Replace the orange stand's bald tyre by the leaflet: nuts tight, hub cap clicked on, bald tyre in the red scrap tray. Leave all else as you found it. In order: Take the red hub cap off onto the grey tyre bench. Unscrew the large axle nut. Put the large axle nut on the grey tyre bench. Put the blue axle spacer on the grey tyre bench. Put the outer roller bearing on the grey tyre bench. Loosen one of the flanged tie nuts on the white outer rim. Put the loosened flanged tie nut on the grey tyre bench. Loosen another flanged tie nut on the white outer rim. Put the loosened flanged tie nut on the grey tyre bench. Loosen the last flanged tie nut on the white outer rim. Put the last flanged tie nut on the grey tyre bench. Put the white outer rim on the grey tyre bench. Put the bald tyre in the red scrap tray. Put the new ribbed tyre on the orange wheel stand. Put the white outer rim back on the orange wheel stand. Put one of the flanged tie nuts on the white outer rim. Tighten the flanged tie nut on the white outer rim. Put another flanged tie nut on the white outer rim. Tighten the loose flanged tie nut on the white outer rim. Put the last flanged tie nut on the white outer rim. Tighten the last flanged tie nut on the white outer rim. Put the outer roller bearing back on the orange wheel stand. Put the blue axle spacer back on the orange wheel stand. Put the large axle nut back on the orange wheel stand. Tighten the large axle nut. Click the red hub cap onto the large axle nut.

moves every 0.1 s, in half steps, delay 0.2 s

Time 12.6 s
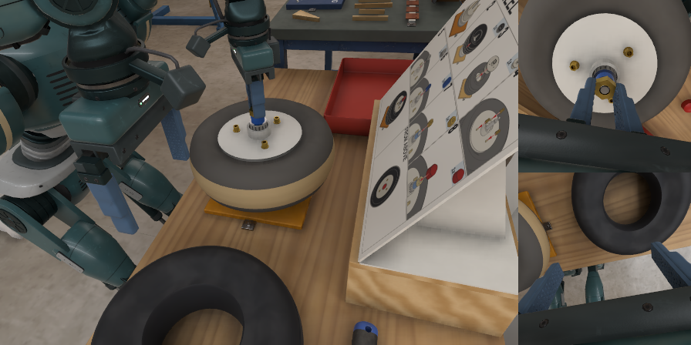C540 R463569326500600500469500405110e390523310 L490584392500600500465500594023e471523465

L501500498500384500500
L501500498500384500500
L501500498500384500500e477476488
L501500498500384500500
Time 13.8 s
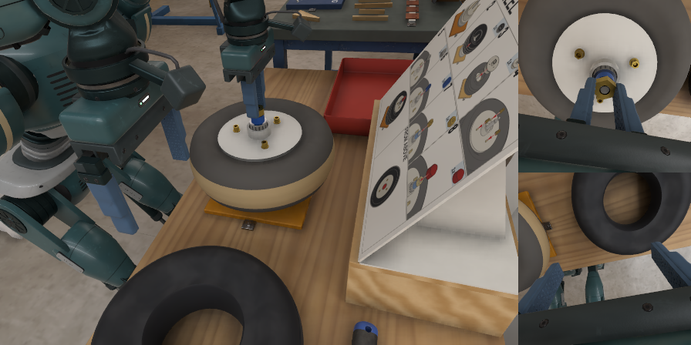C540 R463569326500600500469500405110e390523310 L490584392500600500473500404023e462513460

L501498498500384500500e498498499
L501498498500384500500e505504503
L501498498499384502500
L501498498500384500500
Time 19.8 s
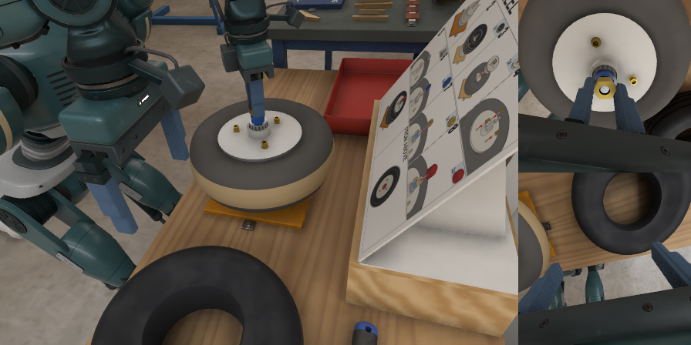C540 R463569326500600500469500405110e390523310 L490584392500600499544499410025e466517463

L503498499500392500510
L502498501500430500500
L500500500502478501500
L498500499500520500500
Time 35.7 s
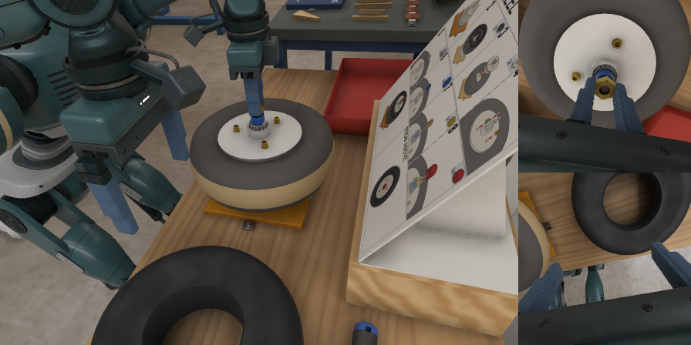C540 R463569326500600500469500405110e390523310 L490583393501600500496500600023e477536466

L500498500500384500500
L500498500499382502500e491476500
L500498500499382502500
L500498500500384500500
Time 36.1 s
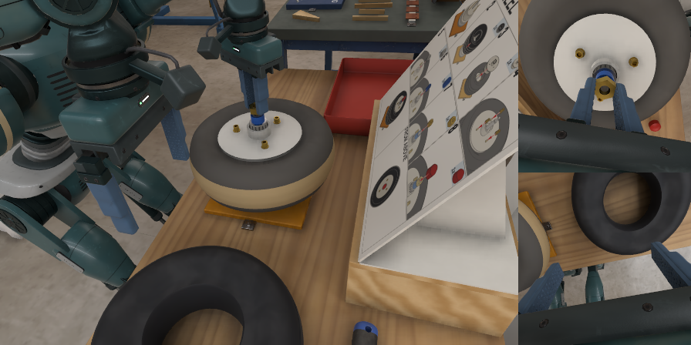C540 R463569326500600500469500405110e390523310 L490583393501600500430501572023e477534466

L500498500500384500500
L501496498500384500500
L501496498500382500500
L501496498500384500500
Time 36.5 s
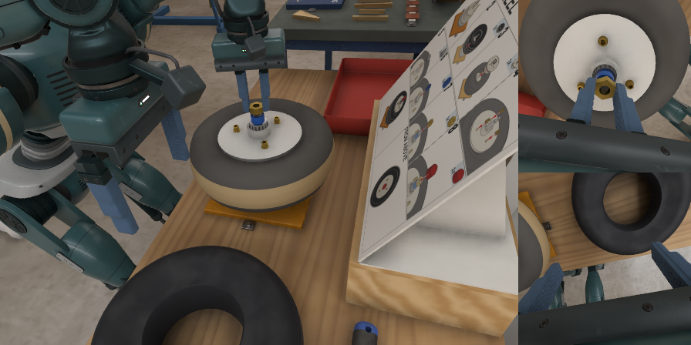C540 R463569326500600500469500405110e390523310 L490583393500600499400500496023e475529466

L501496498500384500500e485474494
L501496498499384502500
L501496498499382502500
L503496499500382500500
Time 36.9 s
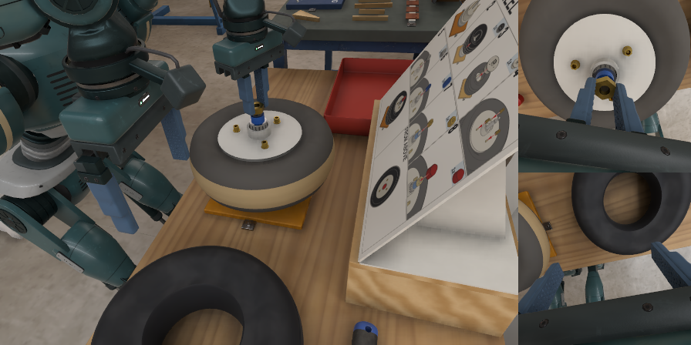C540 R463569326500600500469500405110e390523310 L490583392501600500444500417023e472524465

L503494499500384500500
L503494499500384500500e477472492
L503494499500382500500
L503494499500382500500
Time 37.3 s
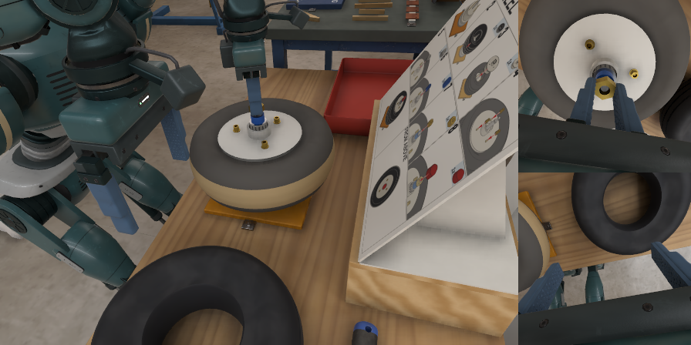C540 R463569326500600500469500405110e390523310 L490583392500600500514500401023e469521464

L503494499500384500500
L503494499500384500500
L503494499500392500500
L502494501500430500500
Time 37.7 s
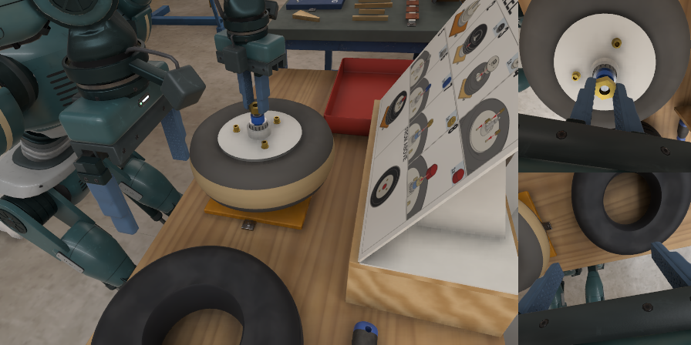C540 R463569326500600500469500405110e390523310 L490583392500600500588500453023e464514462

L502494501500472500500
hold
hold
L503494499500500500512
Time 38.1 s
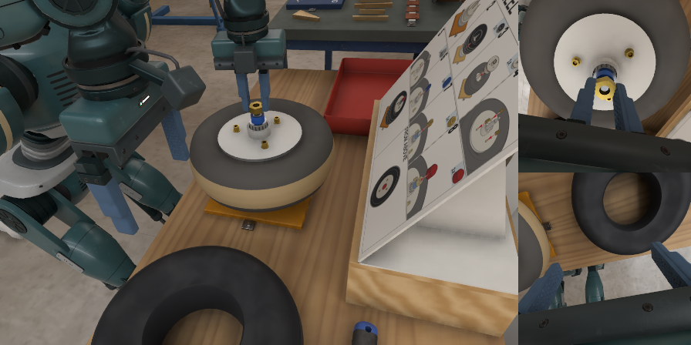C540 R463569326500600500469500405110e390523310 L490582392500600500598500482023e462513461

hold
L500496500
hold
L499502502500504500500
L499502502500524500500
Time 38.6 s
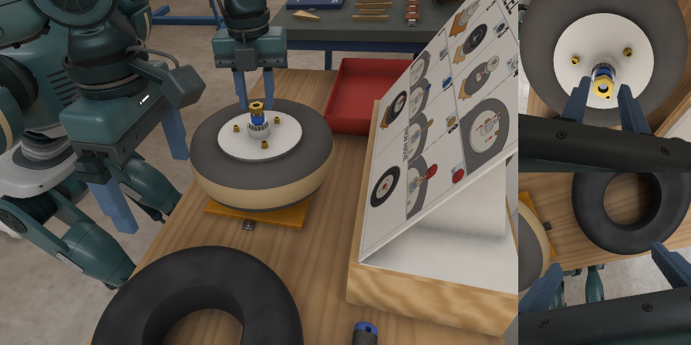C540 R463569326500600500469500405110e390523310 L490582392500600499599500483035e462512461

L500502500500550500500
L498502499500580500500
L500502500500602500500e518516509
L500502500500612500500
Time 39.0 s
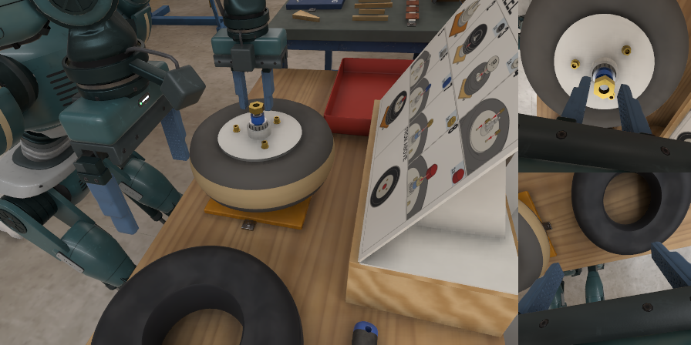C540 R463569326500600500469500405110e390523310 L490582392500600500591500459035e464515462

L500502500499608497500
L500502500498570499500
L500500500500528500500
L500500500
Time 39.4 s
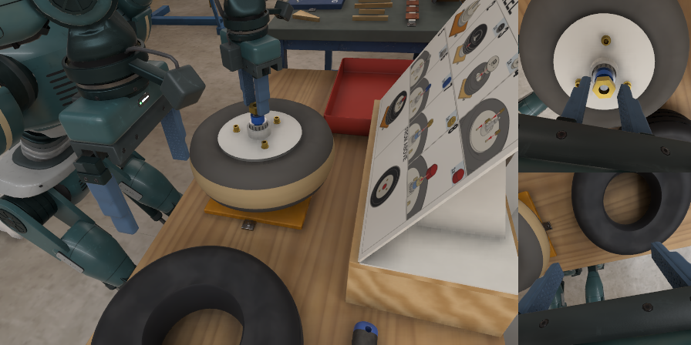C540 R463569326500600500469500405110e390523310 L490582392500600499545499411035e467517463

L500500500500500500465
hold
L500500500
hold
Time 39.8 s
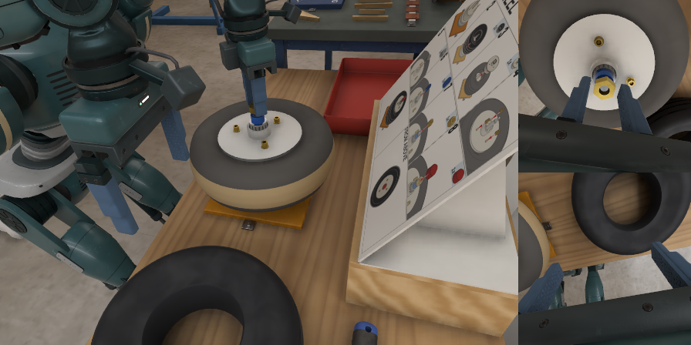C540 R463569326500600500469500405110e390523310 L490582392500600499534499406033e468518464

hold
hold
L500500500500476500500
L500500500500450500500
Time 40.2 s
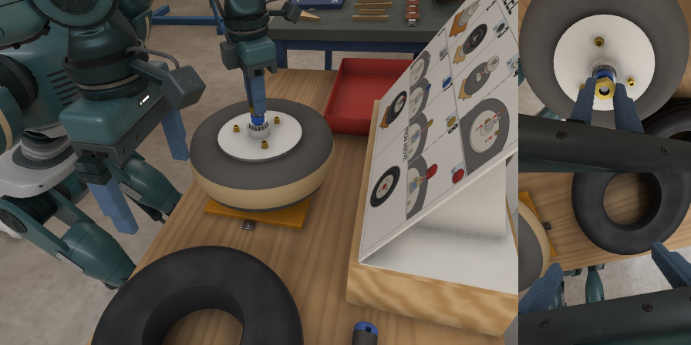C540 R463569326500600500469500405110e390523310 L490582392500600499534499406023e468518464

L501498498500420500500
L501498498500398500500
L501496498500386500500
L501496498500390500500
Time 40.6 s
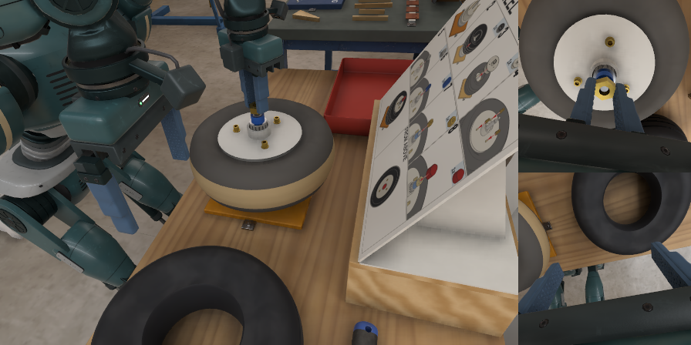C540 R463569326500600500469500405110e390523310 L490582392500600499569499428023e466517463

L501496498500430500500
L501498498500472500500
hold
hold
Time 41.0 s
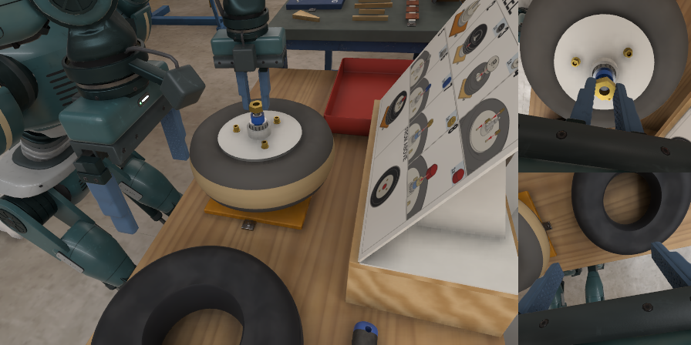C540 R463569326500600500469500405110e390523310 L490582392501600500598499482023e462513461

L501488498
L501476503498504499500
L510462523498510499500e492484523
L519460549500518500500
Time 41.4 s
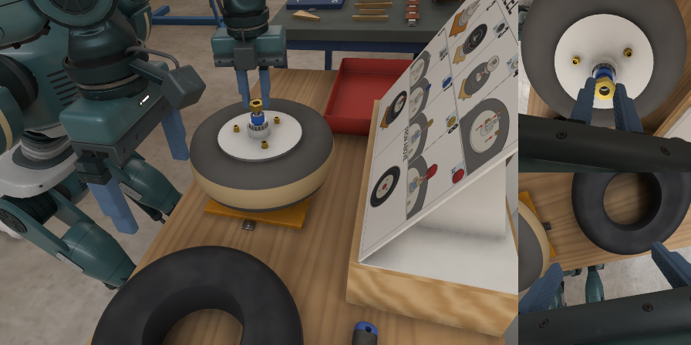C540 R463569326500600500469500405110e390523310 L490579392501600500598499482023e461512461

L531484578499522502500
L537516592500524500500
L541534601502522501500e533522592
L540536600502522501500e535532593
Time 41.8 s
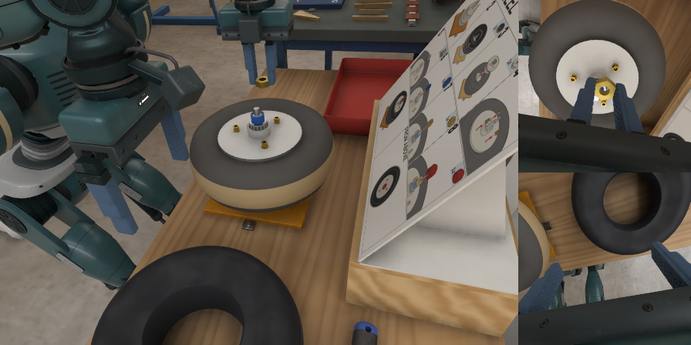C540 R463569326500600500469500405110e390523310 L496576407501600499595499468023e463510474

L541536601500524500500e533542596
L541536598500524500500e520540590
L542536599500524500500e512540583
L542534599501522498500e511548583
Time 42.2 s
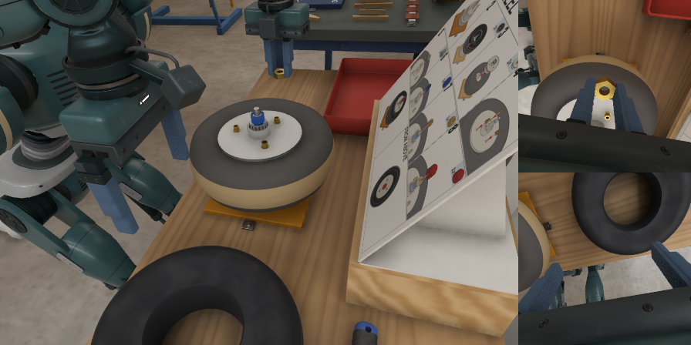C540 R463569326500600500469500405110e390523310 L504584428500600499588499453023e469518494

L540534600503522499500
L540536600502522501500
L538544595500524500500e497548566
L537556588500524500500e499558561
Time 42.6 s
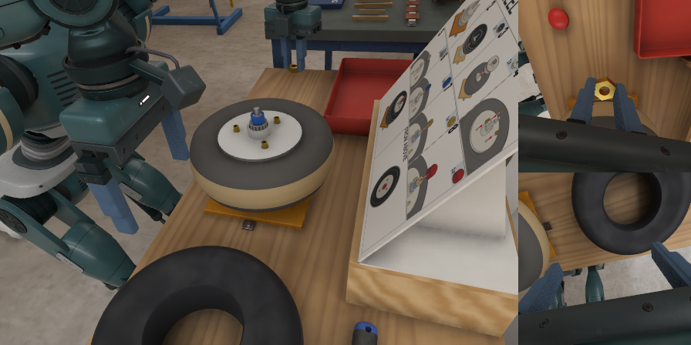C540 R463569326500600500469500405110e390523310 L512590446500600500580499440023e470525507

L529576570501524498500
L520594547501522498500
L510602523500522500500
L504598509500520500500e512552507
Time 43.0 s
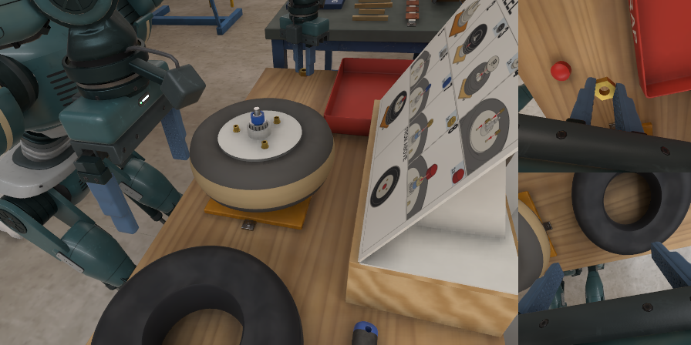C540 R463569327500600500469500405110e390523310 L519604463500600500569499428023e470536519

L500586500500518500500e513548500
L498572499500514500500
L501552498498510499500
L500538500
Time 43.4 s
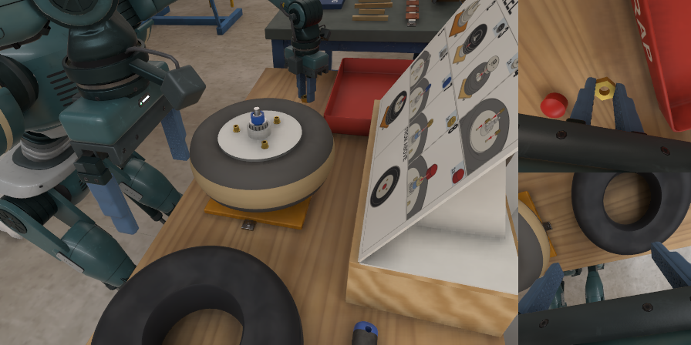C540 R463569326500600500469500405110e390523310 L519624465500600500558500418023e473546520

L500518500
L500506500
hold
hold
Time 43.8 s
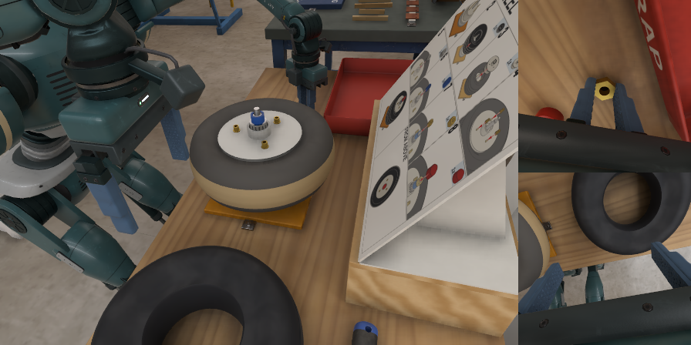C540 R463569326500600500469500405110e390523310 L519630465500600499555499417023e474550520

L500504500501500498512
hold
L501502498500500500500
hold
L500480500500502500500
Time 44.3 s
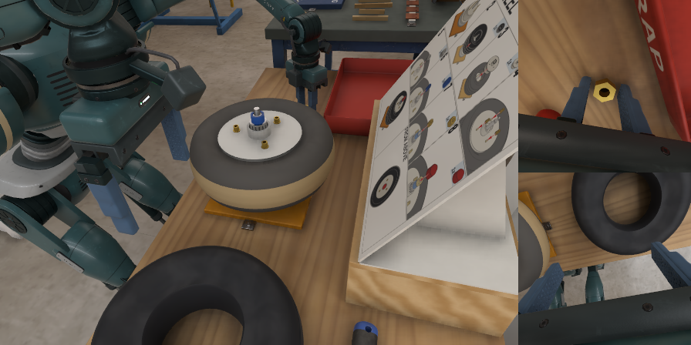C540 R463569326500600500469500405110e390523310 L520630465501600500555499417035e474550519

L499446502500508500500
L500412500500514500500
L500394500500518500500
L496390491500522500500
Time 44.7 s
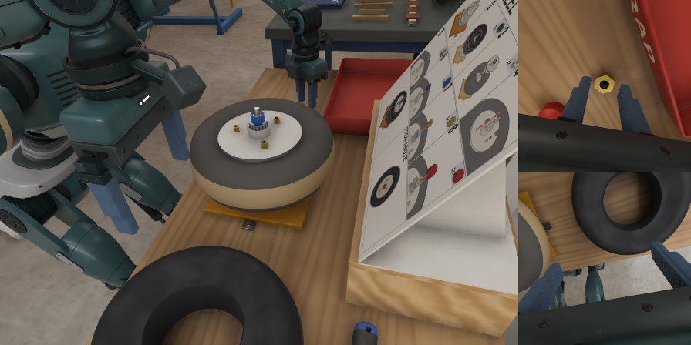C540 R463569326500600500469500405110e390523310 L519623465501600500552499415035e473548520

L490394477500522500500e492456489
L480406453502522501509
L471424430502522501500
L464444413500522500500
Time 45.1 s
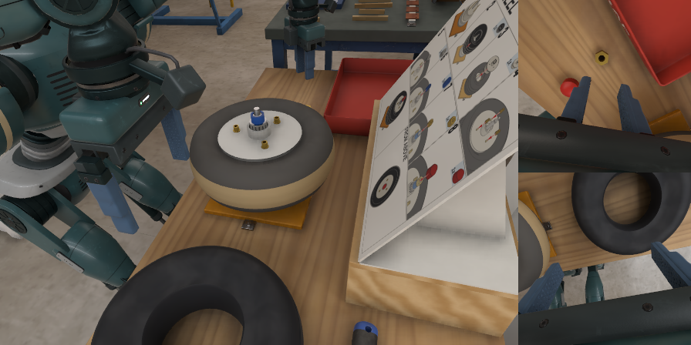C540 R463569326500600500469500405110e390523310 L518601462501600499539499408036e470540521

L461458402500522500500
L459464399500522500500
L459466399499522502500
L459466399499522502500e509472423
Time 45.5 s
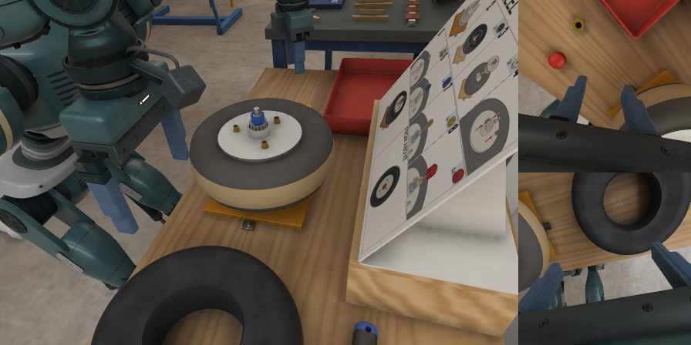C540 R463569326500600500469500405110e390523310 L511589443501600500523500403044e473533511

L460466400500520500500
L459464399498520499500
L458466401498522499500
L459466402500522500500
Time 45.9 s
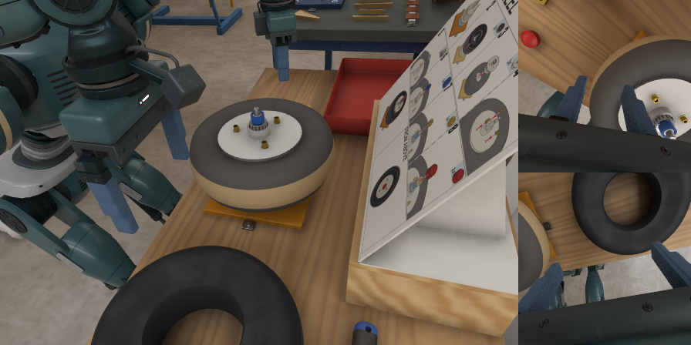C540 R463569326500600500469500405110e390523310 L501581419500600500506500400044e475527490

L460466400500522500500
L463484408500522500500
L470518425498520499500
L481544451498516499500
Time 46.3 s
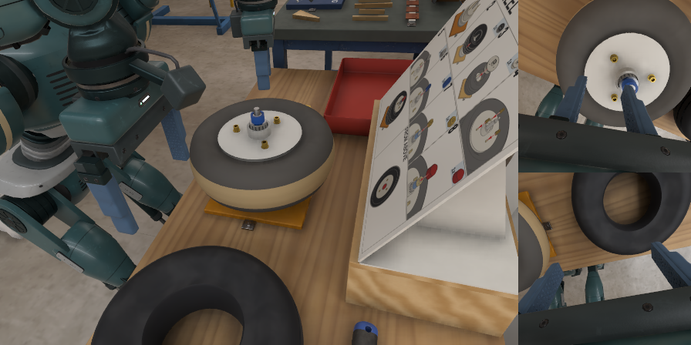C540 R463569326500600500469500405110e390523310 L494575401500600500492500400044e474525476

L492552477500514500500
L498548495500510500500
L500542500500506500500
L501528503
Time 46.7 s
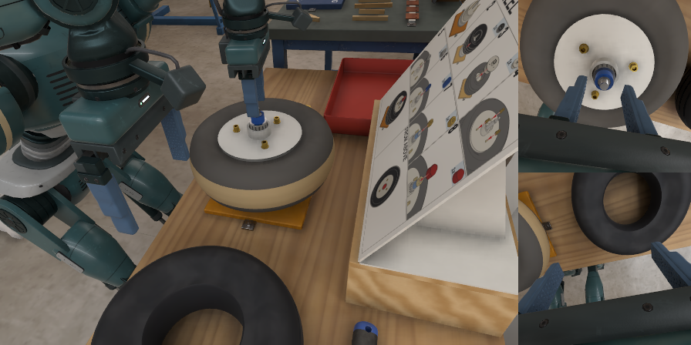C540 R463569326500600500469500405110e390523310 L490583392500600500480500402044e474528466

L500514500
hold
L500500500
L502498501500500500460
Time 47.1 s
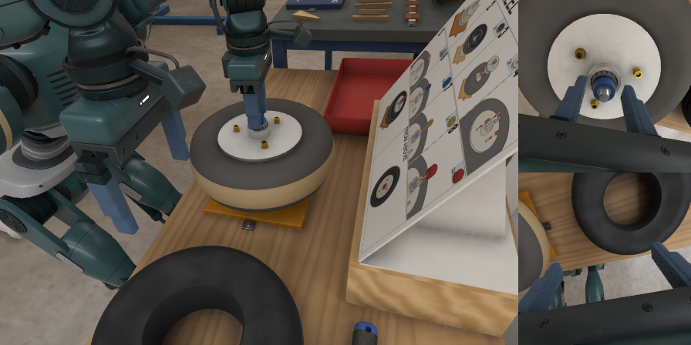C540 R463569326500600500469500405110e390523310 L490588392500600500479500402044e476531466

L502498501500500500460
L500500500500500500462
hold
hold
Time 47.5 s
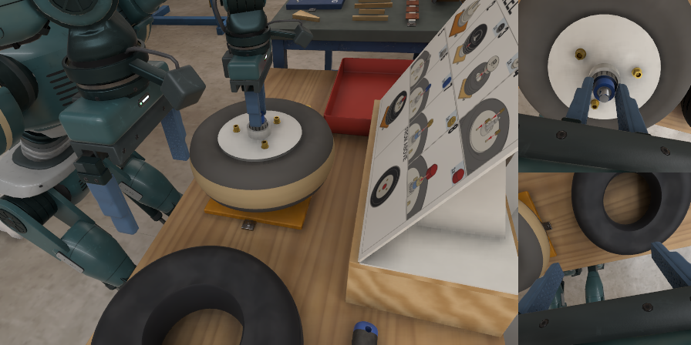C540 R463569326500600500469500405110e390523310 L490588392500600500479500402025e476531466

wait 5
L499502502
hold
hold
L499466502500506500500e491482500
L497434505500512500500e485470503
L495428527500516500500e489468526
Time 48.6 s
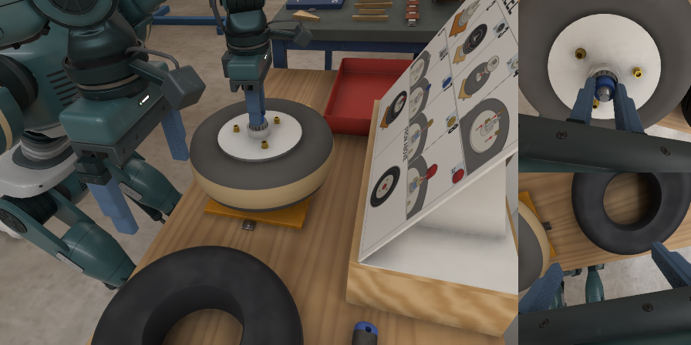C540 R463569326500600500469500405110e390523310 L490588392500600500478500402024e476531466

L492452554500516500500
L487492579499518502500
L485524592499520502500
L484540598500520500500
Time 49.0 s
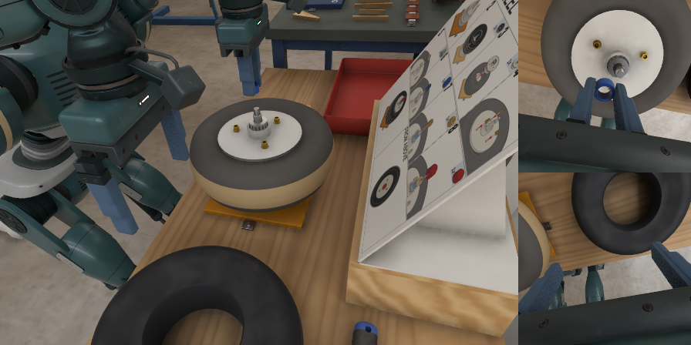C540 R463569326500600500469500405110e390523310 L488576402501600499466500406023e474525476

L483542597502518501500
L483542597502518501500
L485544596502518501500
L483544595500518500500e484526594
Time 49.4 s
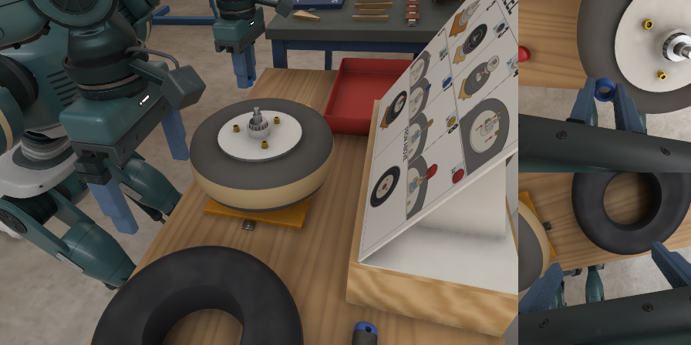C540 R463569326500600500469500405110e390523310 L485585423501600499453500412023e475529498

L484546594500520500500e479528591
L486556586500520500500
L488570575502518501500
L490586553502518501500
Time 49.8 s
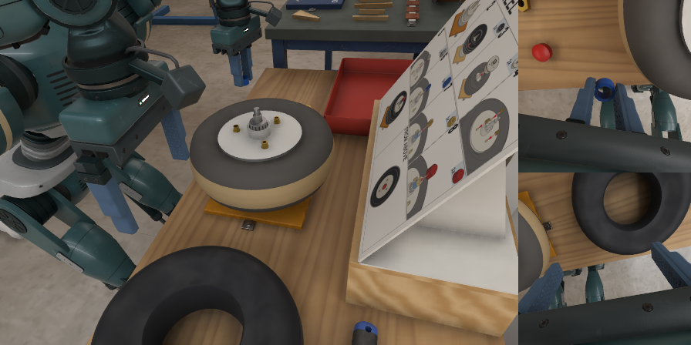C540 R463569326500600500469500405110e390523310 L482595442501600499441500419023e471536517

L494594533500518500500
L497596514500518500500
L500590504500516500500e511532497
L500578500500514500500e512526490
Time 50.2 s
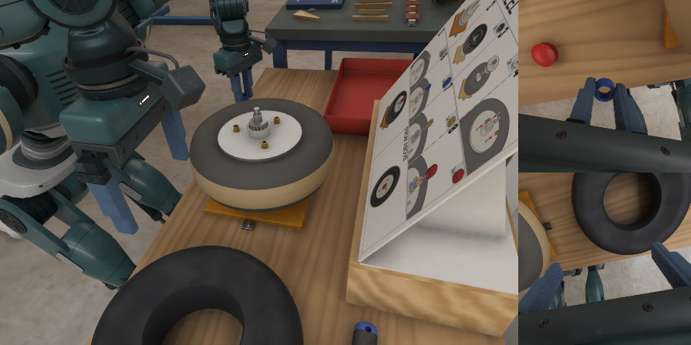C540 R463569326500600500469500405110e390523310 L480612450501600500432500427023e470544523

L500564500500512500500e510522490
L500548500
L500534500500504500500
L500516500
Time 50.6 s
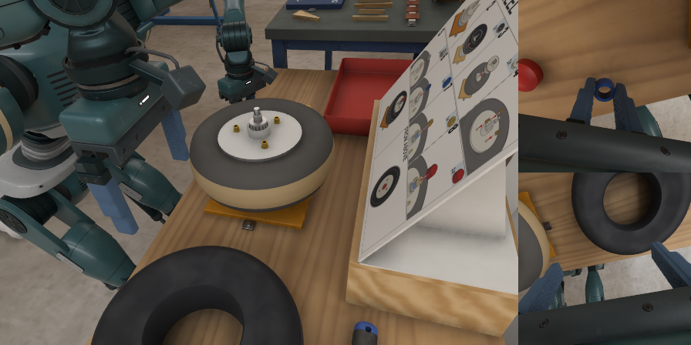C540 R463569326500600500469500405110e390523310 L480628450500600500425500434023e473551521

L500506500
hold
hold
L500504500500500500520
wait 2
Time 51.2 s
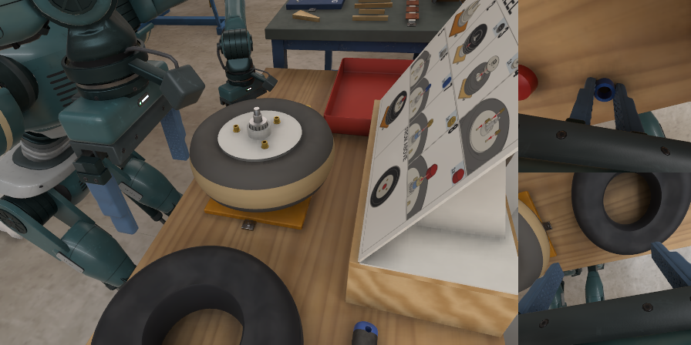C540 R463569326500600500469500405110e390523310 L480630450501600500424501434023e473552521

hold
hold
hold
L500480500500502500500
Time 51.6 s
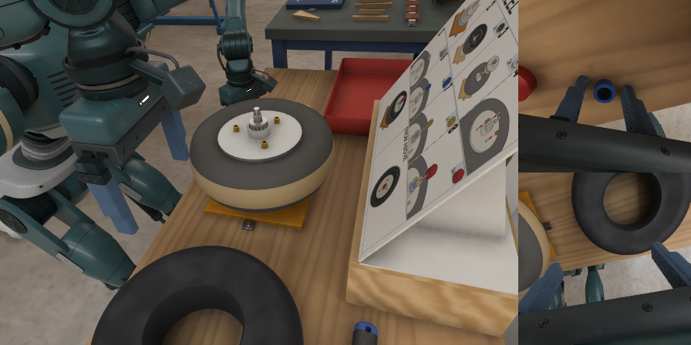C540 R463569326500600500469500405110e390523310 L480631450501600500424501435043e473552521

L500450500500508500500
L500420500500516500500
L501404498500522500500
L501398494500524500500
